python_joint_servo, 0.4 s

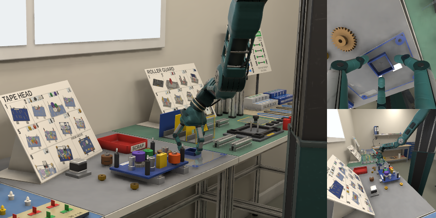R joints 80 27 54 41 -76 93, 231 -434 877, 0 0 -100, -100 2 0, 69, tips 0 -43 152, 37 22 152, -37 21 152. Torso joints 835. Base. Camera 201 1552 1401, 7 -98 -19, -100 -8 3
arm.servo_j([1.388, 0.473, 0.948, 0.709, -1.327, 1.628])
arm.gripper.move(0.069)
arm.move_thumb(0.000, -0.043, 0.152)
arm.move_index(0.037, 0.022, 0.152)
arm.move_middle(-0.037, 0.021, 0.152)
torso.move(0.835)
base.move(0.000, 0.000, 0.000)

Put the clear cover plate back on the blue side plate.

arm.servo_j([1.388, 0.478, 0.919, 0.713, -1.308, 1.612])
arm.move_index(0.037, 0.021, 0.152)
